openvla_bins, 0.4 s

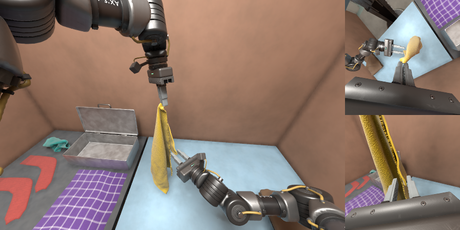R 18 179 574, -58 -35 73, 81 -33 48, 24. L -32 -47 465, 13 92 37, -50 -26 82, 3. Base. Head 6 34. Camera 1642, 0 -82 -57

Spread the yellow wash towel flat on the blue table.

123 125 135 128 128 128 41 128 128 128 128 128 128 13 128 128 128 128 128
